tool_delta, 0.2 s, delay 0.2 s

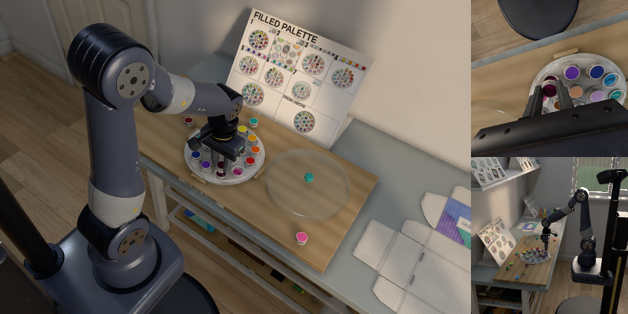R 7 786 637, 0 100 0, -81 0 58, 26. Base. Camera 867, 4 76 65, 100 -6 0

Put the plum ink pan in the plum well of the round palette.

R499502513499500500474 B500500500
